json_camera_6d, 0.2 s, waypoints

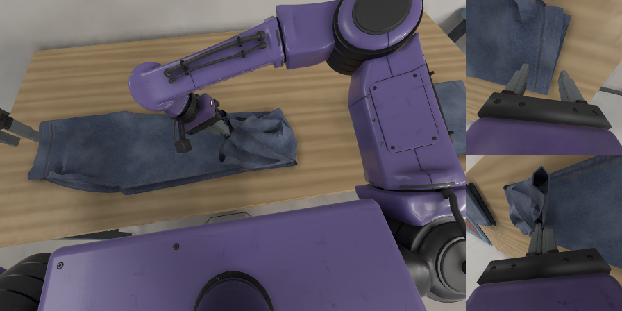R -27 -66 511, 55 27 79, -82 34 46, 4. L -596 -48 542, 15 38 91, -98 19 8, 61. Base. Head -9 66. Camera 1346, 0 -41 -91
{"right": {"position": [-0.027, -0.066, 0.511], "rotation": [0.145, 0.903, -0.405, -0.820, 0.339, 0.461], "gripper": 0.004}, "left": {"position": [-0.596, -0.048, 0.542], "rotation": [0.146, 0.904, -0.401, -0.978, 0.194, 0.081], "gripper": 0.061}, "base": [0.000, 0.000, 0.000], "head": [-0.150, 1.150]}

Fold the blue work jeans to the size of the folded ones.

{"right": {"position": [-0.049, -0.054, 0.529], "rotation": [0.154, 0.903, -0.401, -0.794, 0.355, 0.494], "gripper": 0.000}, "left": {"position": [-0.595, -0.048, 0.542], "rotation": [0.146, 0.904, -0.402, -0.978, 0.194, 0.081], "gripper": 0.061}, "base": [0.000, 0.000, 0.000], "head": [-0.150, 1.150]}
